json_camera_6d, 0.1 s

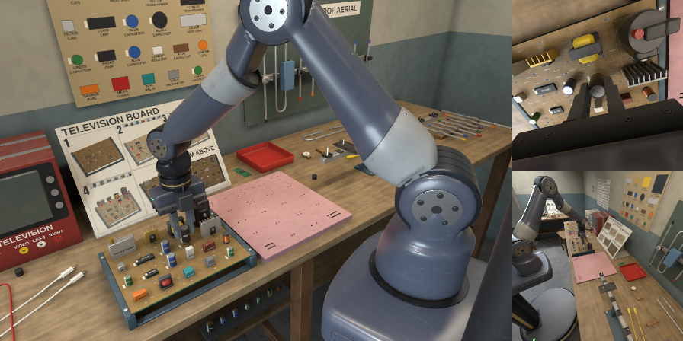R -166 137 821, 4 88 47, 82 -29 49, 23. Base. Camera 564, -4 -88 -47
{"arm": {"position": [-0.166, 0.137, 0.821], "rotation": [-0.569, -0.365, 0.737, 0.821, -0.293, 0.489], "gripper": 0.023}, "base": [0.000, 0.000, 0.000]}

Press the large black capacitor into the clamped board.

{"arm": {"position": [-0.166, 0.137, 0.821], "rotation": [-0.569, -0.368, 0.735, 0.821, -0.292, 0.490], "gripper": 0.000}, "base": [0.000, 0.000, 0.000]}
